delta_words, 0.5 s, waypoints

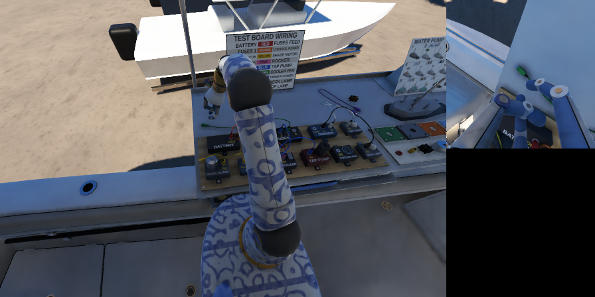R -71 560 601, -35 94 -2, 94 35 2, 28, tips 0 28 103, 17 10 146, -16 9 146. Base. Head -8 55. Camera 650, 0 82 58, 100 0 0

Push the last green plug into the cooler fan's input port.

R left 4 down 22 away 3 cw 10 tipleft 1 close 1i500500500m500501499 B500500500 E500499
